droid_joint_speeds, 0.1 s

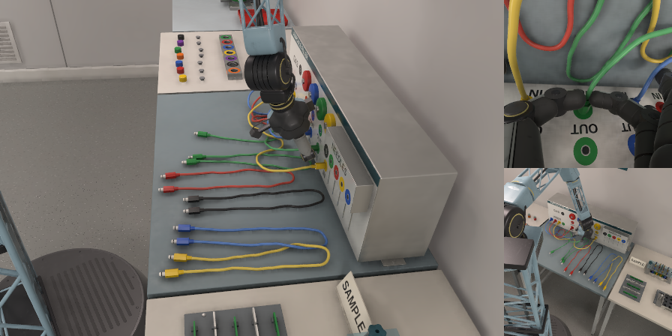R joints 16 76 -20 100 -48 -34 -38, 676 -326 896, 45 -3 -89, 29 95 11, 3, tips 0 -15 157, 30 98 175, 0 12 160, -30 96 176. Torso joints 857. Camera 34 -1026 1566, 44 65 -62, 84 -55 3

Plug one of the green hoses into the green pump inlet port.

[0.00, 0.00, 0.00, 0.01, 0.00, -0.01, 0.00, 0.96, 0.000, -0.040, 0.007, 0.000, 0.071, -0.047, 0.000, 0.047, 0.007, 0.000, 0.077, -0.048, -0.001]
